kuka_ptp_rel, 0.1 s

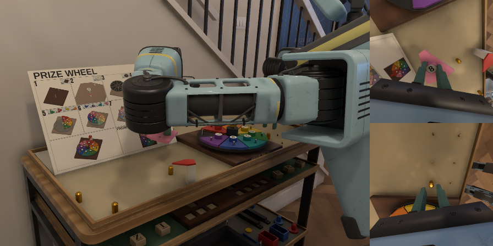R joints 125 31 -96 121 -88 85 -16, 402 -92 64, -1 0 -100, -96 -27 0, 25. L joints 113 61 -75 110 90 -100 -73, 479 320 105, 0 0 -100, -84 54 1, 24. Torso joints 365. Base. Camera -234 851 408, 73 -61 -30, -64 -77 2

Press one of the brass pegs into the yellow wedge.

R: PTP_REL {A1 -0.02, A2 0.01, A3 -0.01, A4 -0.05, A5 0.00, A6 -0.01, A7 -0.06}
L: PTP_REL {A1 0.04, A2 -3.75, A3 0.12, A4 0.23, A5 -0.08, A6 -0.50, A7 -3.99}
L: GRIP(13.2)
